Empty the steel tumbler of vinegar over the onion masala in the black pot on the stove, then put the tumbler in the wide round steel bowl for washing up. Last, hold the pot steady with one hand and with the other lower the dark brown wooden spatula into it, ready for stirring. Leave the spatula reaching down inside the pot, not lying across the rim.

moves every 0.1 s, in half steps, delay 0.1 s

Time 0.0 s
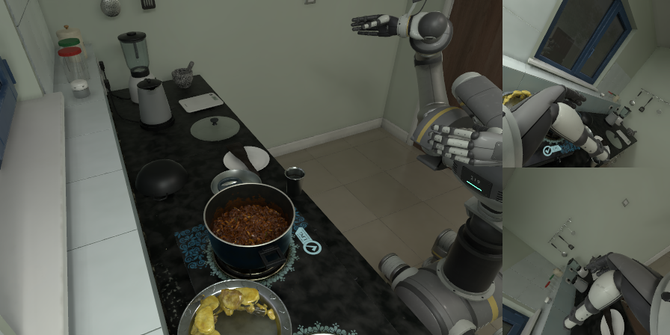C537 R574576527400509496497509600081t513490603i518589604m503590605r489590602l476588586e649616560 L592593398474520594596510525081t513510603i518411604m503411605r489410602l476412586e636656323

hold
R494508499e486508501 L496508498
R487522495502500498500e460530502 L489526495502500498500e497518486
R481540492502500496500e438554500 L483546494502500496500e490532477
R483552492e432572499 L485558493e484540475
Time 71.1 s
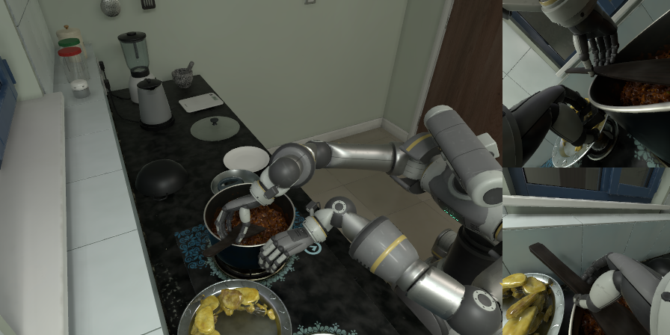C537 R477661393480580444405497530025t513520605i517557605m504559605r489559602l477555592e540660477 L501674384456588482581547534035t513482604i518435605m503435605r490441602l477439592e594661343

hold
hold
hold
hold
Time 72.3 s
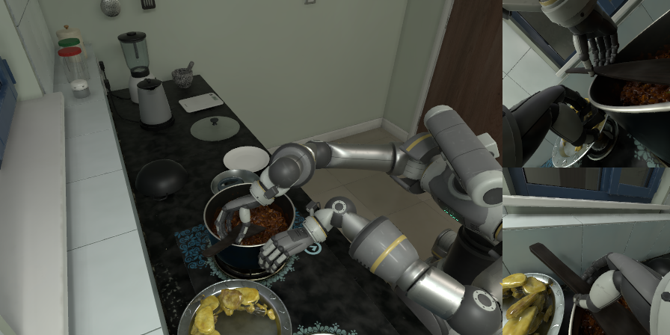C537 R477661393480580444405497530025t513520604i517557605m504559605r489560602l477555592e540660477 L501674384456588482581547534035t513482604i518435605m503435605r490441602l477439592e594661343

hold
Rt500514497i500493499m500496499r500497499
Rt500503500i500498500m500499500r500499500
Rt500499500i500501500m500501500r500501500
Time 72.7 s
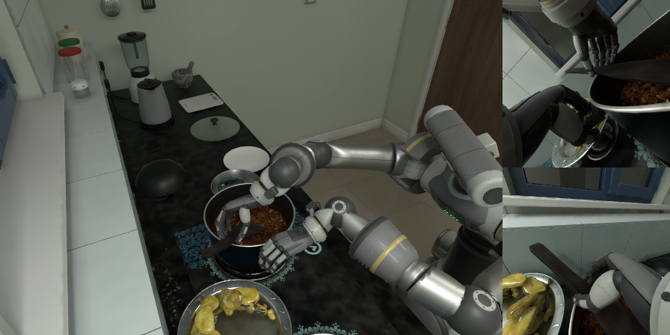C537 R477661393480580444405497530025t513520604i517558605m504559605r489560602l477555592e540660477 L501674384456588482581547534035t513482604i518435605m503435605r490441602l477439592e594661343

Rl500501500
Rt500500499i500501500m500501500r500501500l500502500
Ri500501500m500501500r500501500l500502500
Rt500497500i500504500m500504500r500504500l500504500
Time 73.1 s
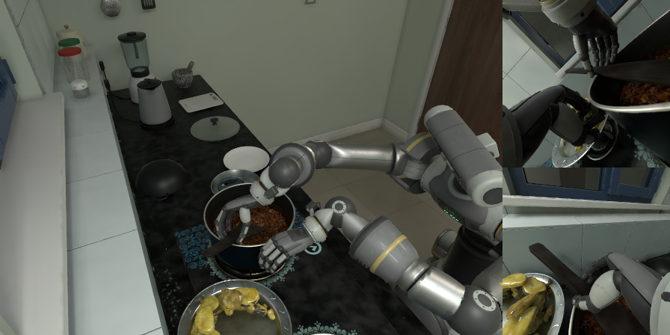C537 R477661393480580444405497530029t513518605i518559605m504560605r489561602l477556592e540660477 L501674384456588482581547534035t513482604i518435605m503435605r490441602l477439592e594661343

Rt500492500i500507500m500507500r500507500l500510500
Rt500490500i500510500m500510500r500509500l500512500
Rt500493500m500507500l501509500
Rm500503500r500503500
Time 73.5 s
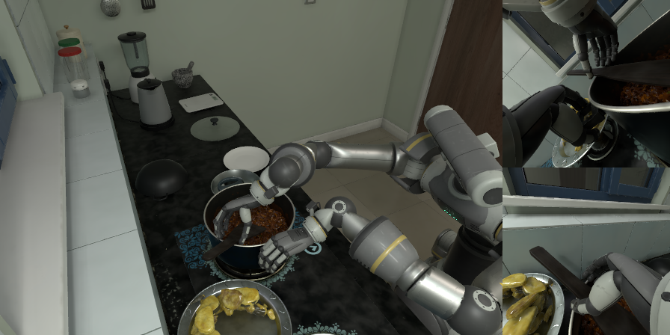C537 R477661393480580444405497530045t513510604i518567605m504569605r489569602l477568592e540660477 L501674384456588482581547534035t513482604i518435605m503435605r490441602l477439592e594661343

Rl500504500
hold
hold
R502498502 Lt499488498m501508497
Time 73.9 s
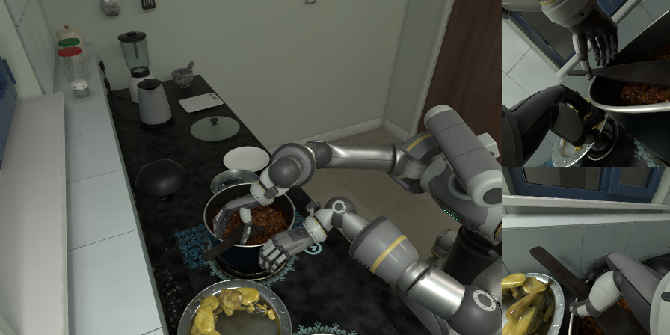C537 R477661393480580444405497530049t513508604i518570605m504570605r489571602l477573592e540660477 L501674384456588482581547534035t513482604i518435605m503435605r490441602l477439592e594661343

R502486502t500497500i500504500m500504500r500504500l500503500 Lt500494499i500505499m500504499
R502472504t500493500i500507500m500507500r500507500l500506499 Lt501500500i500499500m499500500
R507454505t500493500i500507500m500508500r500507500l500506498 Lt500501500m500499500r500499500l500499500
R513442509 Li500499500m500499500
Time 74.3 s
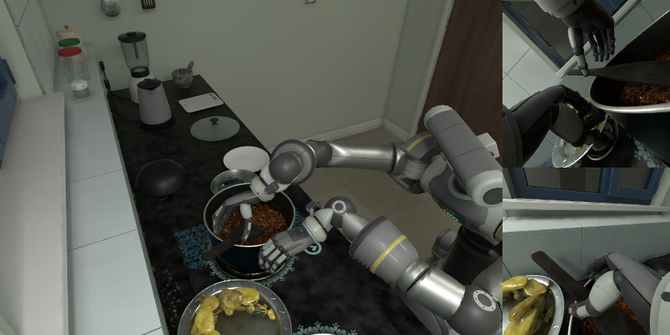C537 R477658393480580444405497530055t513506604i518574605m504573605r489574603l477576591e540659476 L501673384456588482581547534037t513484604i518434605m503434605r490441602l477439592e594661343

R525434514i500502500m500502500 Lm500499500r500498500l500498500
R538436520e508464519 Lt500501500i500499500m500498500r500497500l500497500
R549446529 Lt500505500i500495500m500495500r500494500l500494500
R557458533 Lt499511500i500490500m500492500r500488500l500488500
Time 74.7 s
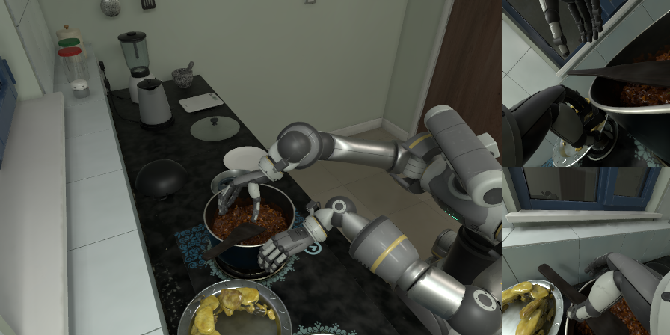C537 R482645396479580444405497530065t513501604i518578605m504578605r489578602l477577591e541652477 L501673384457588482582547534040t513486604i518433605m503432605r490439602l477437592e594661343

R553474529500500500500 Lt499515500i500488500m500490500r500485500l500485499
R543486524 L500500500t500514500i500489500m500489500r500485500l500487497
R526494516 L506488503t500510500i500492500m500491500r500488500l500491497
L517472506i500496500
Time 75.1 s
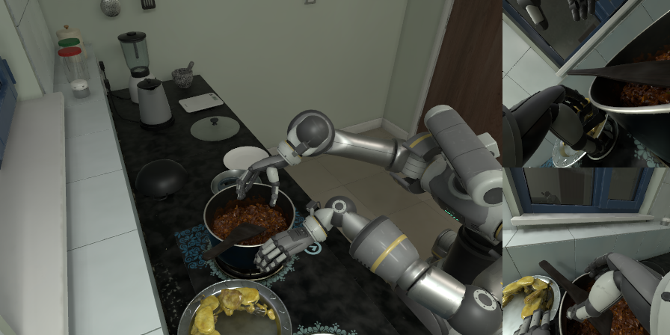C537 R494639403479580444405496530065t513501604i518578605m504578605r489578602l477577591e542650484 L502673384457588482582547534070t512502604i518418605m503420605r490421602l477420590e594661343

R502498500 L533460507i500499500l500497499
L547452508
L559448510e515478485
L565446510
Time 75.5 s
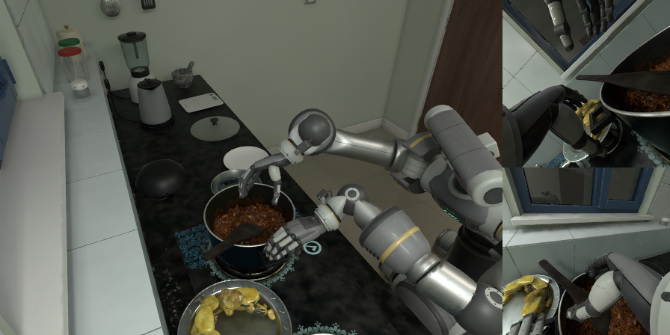C537 R494639403479580444405496530065t513501604i518578605m504578605r489578602l477577591e542650485 L510664386456588482582547534076t512505604i518416605m503416605r490416602l477417588e596657341

L559456508
R500500500 L549466507
L528482503
hold
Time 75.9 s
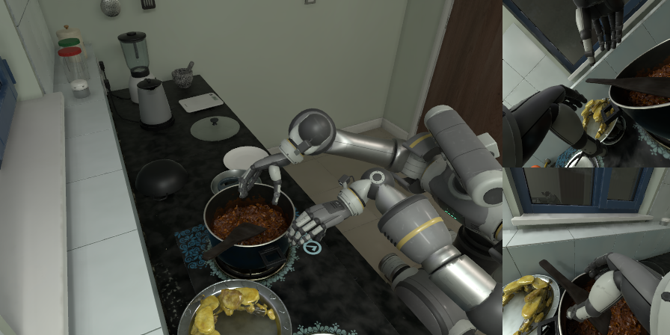C537 R495639403479580444405496530065t513501604i518578605m504578605r489578602l477577591e542650485 L521655388456588482582547534076t512505604i518416605m503416605r490416602l477417588e600652338

L500500500
hold
hold
hold
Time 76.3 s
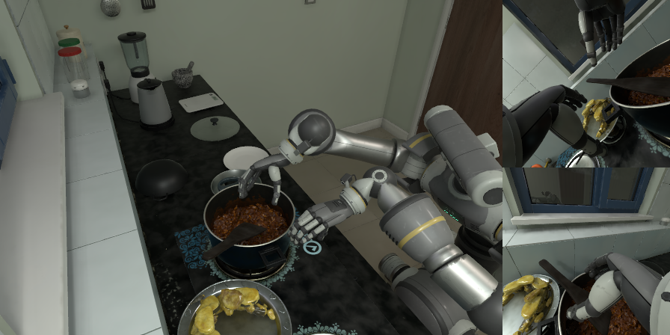C537 R494639403479580444405496530065t513501604i518578605m504578605r489578602l477577591e542650485 L522655387457588482582547534076t512505604i518416605m503416605r490416602l477417588e600651338

hold
R500498500 L498502500
hold
hold
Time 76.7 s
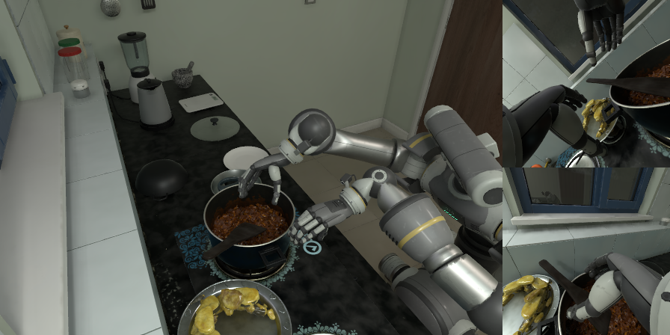C537 R494638403479580444405496530065t513501604i518578605m504578605r489578602l477577591e542650485 L521655387457588482582547534076t512505604i518416605m503416605r490416602l477417588e600651338

hold
hold
hold
hold
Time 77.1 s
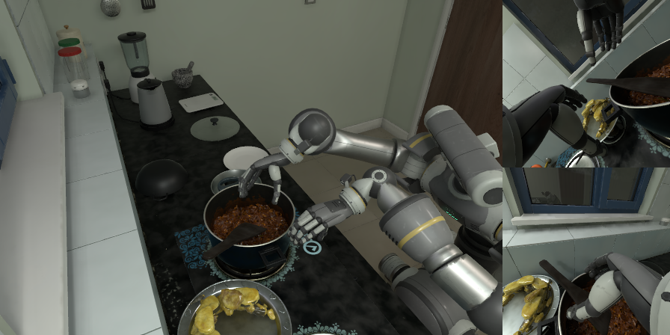C537 R495638403479580444405496530065t513501604i518578605m504578605r489578602l477577591e542650485 L521655387457588482582547534076t512505604i518416605m503416605r490416602l477417588e600652338

hold
hold
hold
hold
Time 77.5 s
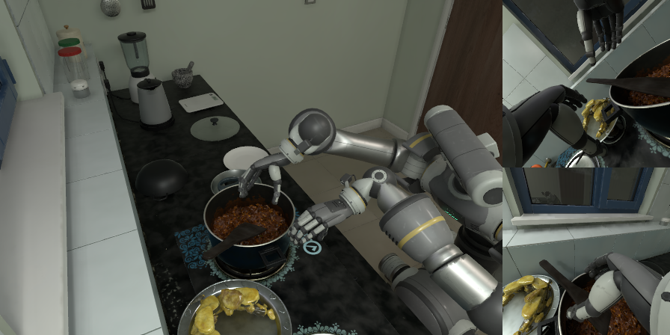C537 R495638403479580444405496530065t513501604i518578605m504578605r489578602l477577591e542650485 L521655387457588482582547534076t512505604i518416605m503416605r490416602l477417588e600652338

hold
hold
hold
hold
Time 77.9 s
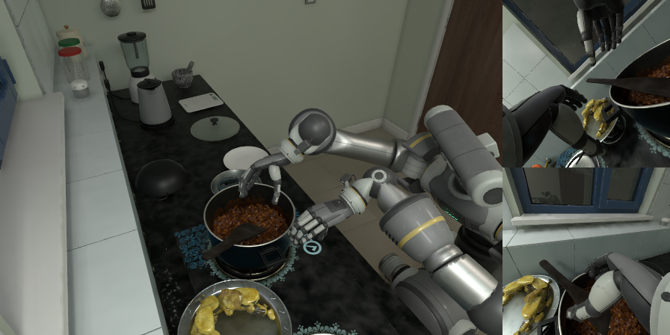C537 R495638403479580444405496530065t513501604i518578605m504578605r489578602l477577591e542650485 L521655387457588482582547534076t512505604i518416605m503416605r490416602l477417588e600652338

hold
hold
hold
hold
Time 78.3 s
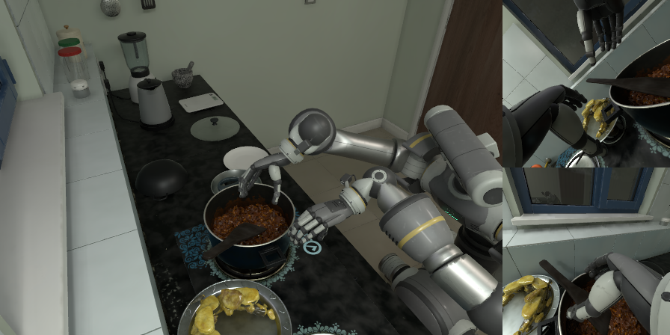C537 R495638403479580444405496530065t513501604i518578605m504578605r489578602l477577591e542650485 L521655387457588482582547534076t512505604i518416605m503416605r490416602l477417588e600652338

hold
hold
hold
hold
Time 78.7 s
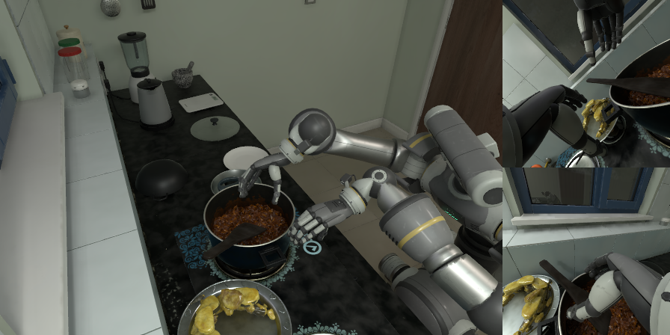C537 R495638403479580444405496530065t513501604i518578605m504578605r489578602l477577591e542650485 L521655387457588482582547534076t512505604i518416605m503416605r490416602l477417588e600652338

hold
hold
hold
hold
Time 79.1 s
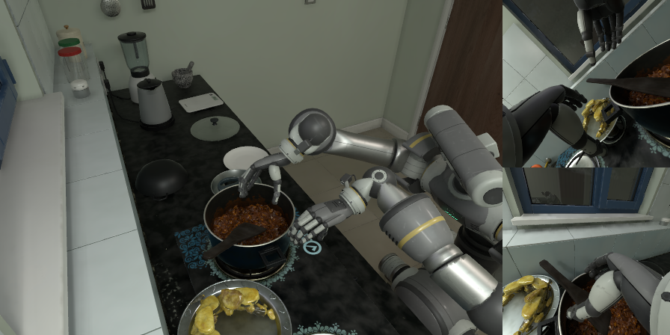C537 R495638403479580444405496530065t513501604i518578605m504578605r489578602l477577591e542650485 L521655387457588482582547534076t512505604i518416605m503416605r490416602l477417588e600652338

hold
hold
hold
hold
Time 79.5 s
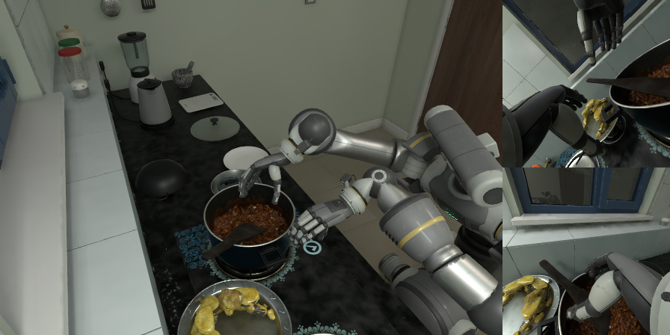C537 R495638403479580444405496530065t513501604i518578605m504578605r489578602l477577591e542650485 L521655387457588482582547534076t512505604i518416605m503416605r490416602l477417588e600652338

done
